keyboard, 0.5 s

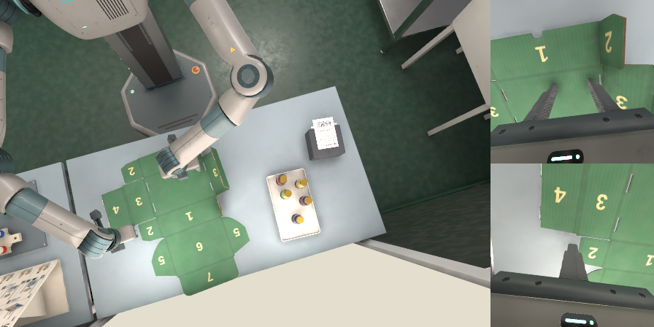R -418 1098 -96, 0 100 0, 94 0 34, 0. L -222 1117 137, 0 100 -1, 94 0 34, 72. Base. Camera 1132, 0 99 15, 100 0 0

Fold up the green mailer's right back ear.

R> d3 f9 L> f1 s1
